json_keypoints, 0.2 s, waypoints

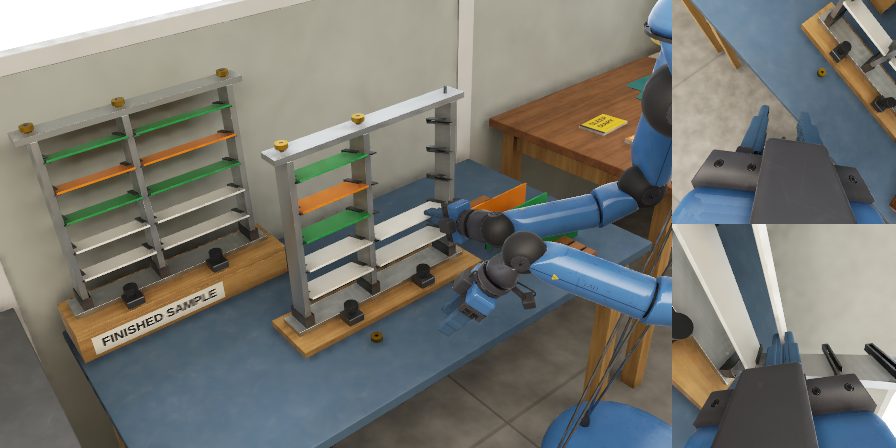R 575 -155 188, 84 -48 -26, 22 -13 97, 4. L 413 233 204, 59 3 -81, 15 -99 7, 42. Base. Camera 117 1239 1074, 39 -76 -52, -90 -42 -7
{"right": {"points": [474.2, -97.6, 219.3, 572.0, -153.7, 176.6, 577.4, -156.9, 200.1]}, "left": {"points": [342.6, 228.9, 301.2, 417.7, 202.0, 206.3, 408.5, 263.1, 201.9]}, "base": [0.0, 0.0, 0.000]}

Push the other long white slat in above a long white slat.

{"right": {"points": [479.1, -99.9, 217.9, 577.5, -156.0, 177.3, 582.0, -158.8, 196.9]}, "left": {"points": [342.5, 228.8, 301.3, 417.6, 201.9, 206.4, 408.4, 263.0, 202.0]}, "base": [-0.1, -0.1, 0.000]}
